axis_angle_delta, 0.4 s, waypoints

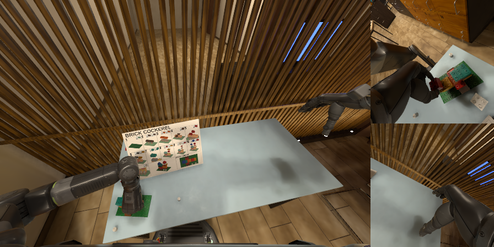R 394 -470 444, 0 0 -100, 100 0 0, 96, tips 15 -12 123, 21 106 124, 4 106 125, -13 107 122, -28 104 102. L 203 223 103, 17 -4 -98, 98 -6 17, 15, tips 16 -26 124, 16 -67 125, 7 -45 63, -10 -43 56, -22 -42 51. Base. Head 0 46. Camera 71 -1 760, 70 0 -72, 0 -100 0

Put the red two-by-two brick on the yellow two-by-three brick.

right position: 0.0 0.0 0.0
left position: 0.1 0.3 -1.1; gripper: 0.0; thumb: 0.2 -2.3 -0.7; index: 0.3 2.3 -0.8; middle: 0.0 0.1 0.1; ring: 0.0 0.0 0.0; little: 0.0 0.0 0.0
base: 0.0 0.0 0.0
head: -0.1 0.0
